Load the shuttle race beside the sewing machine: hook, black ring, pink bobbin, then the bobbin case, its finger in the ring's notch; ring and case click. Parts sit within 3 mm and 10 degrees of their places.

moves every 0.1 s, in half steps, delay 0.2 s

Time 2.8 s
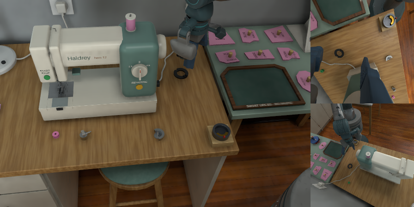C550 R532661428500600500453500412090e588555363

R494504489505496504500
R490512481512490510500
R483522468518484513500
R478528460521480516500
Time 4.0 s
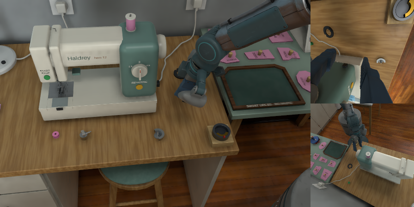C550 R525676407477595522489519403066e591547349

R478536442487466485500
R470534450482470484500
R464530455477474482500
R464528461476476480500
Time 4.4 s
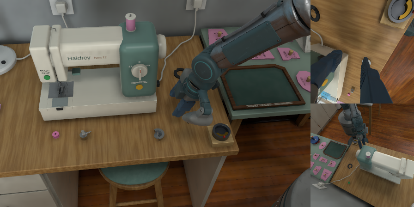C550 R522684393481597511518515403053e583551349

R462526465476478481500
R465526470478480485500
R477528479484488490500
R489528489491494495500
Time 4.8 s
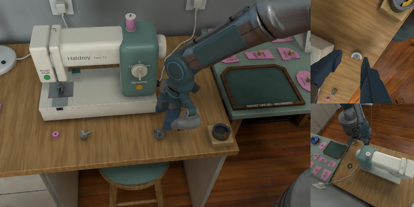C550 R515690386492600495533498406053e575557353

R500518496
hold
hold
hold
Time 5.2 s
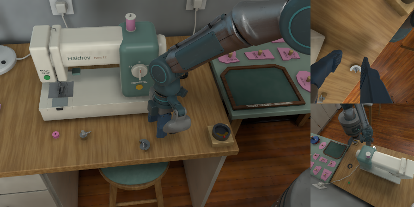C550 R511695384498599487539488409053e568564356

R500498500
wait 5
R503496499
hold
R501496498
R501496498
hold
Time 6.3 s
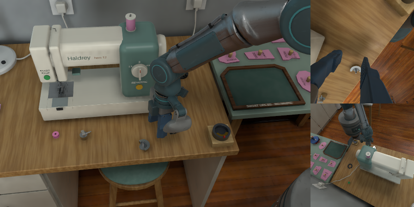C550 R511695384498599487539489409053e568563356

R500498496
R489498485500496500500
R475496470500492500500
R464496461500490500500
R460498456500488500500
R465498462500488500500
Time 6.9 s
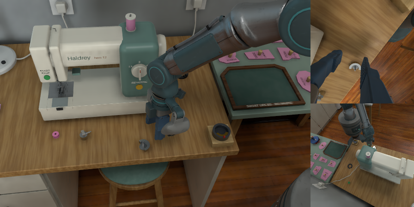C550 R508695380499599487542489410053e566564353

R473496469500490500500
R484496483
hold
hold
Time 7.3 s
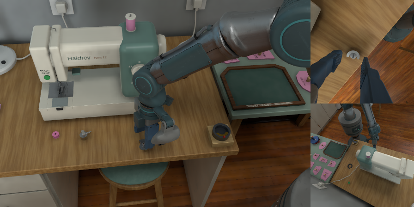C550 R501695373500599487549489413053e563566350

hold
hold
R499512502
R498526504
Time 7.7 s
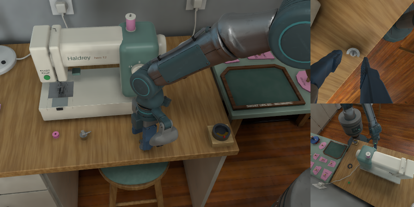C550 R501695373500599487549489413053e562566350

R498536504
R496532503502502501500
R500526500
R500518500
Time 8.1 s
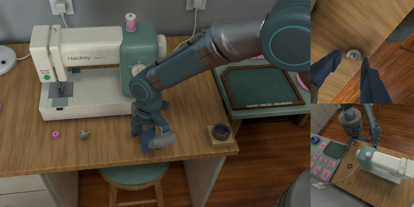C550 R500701373500599487549488413053e560569351

R503510499
hold
hold
hold
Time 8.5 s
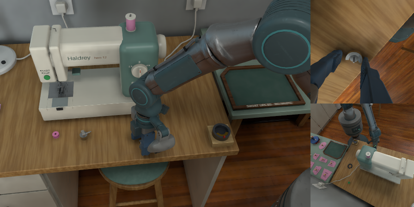C550 R500705373500599487548489413053e558571352

hold
hold
hold
R500496500499500502500
R500494500497498501500
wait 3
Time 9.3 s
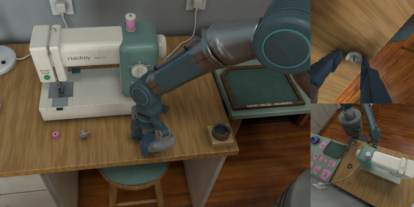C550 R500704373499599486549489413053e558571353

R502498501500500500480
hold
hold
R501496498
hold
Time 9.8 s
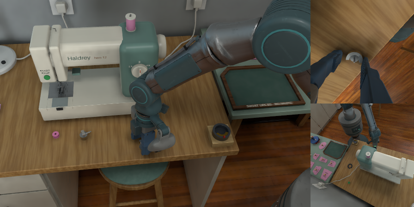C550 R500704374499599486549488414048e558571353

hold
R503494499502500501491
R503490499
R503482499
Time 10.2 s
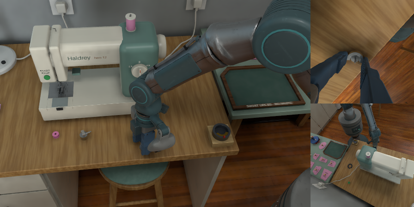C550 R500704373499599486549488414039e558571353

R502474501
R502470501
R499470502
R500476500
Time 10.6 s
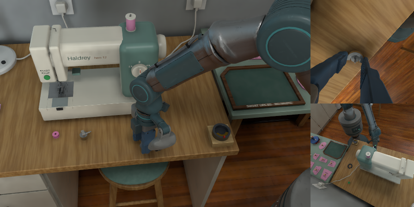C550 R500700374499599487549489413039e560568352

R503480499
R503488499
hold
hold
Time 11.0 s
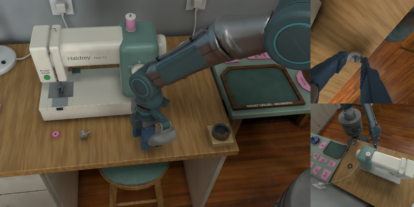C550 R500697374499599487549489413039e562567351

hold
hold
R518492505505494507500
R535488510513486514500
R557478514520476521500
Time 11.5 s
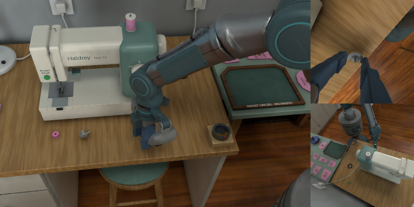C550 R500696374499599487549489414039e563566351

R568472516528468524500
R578468520533460523500
R584468524535458518500
R587470525533454509500
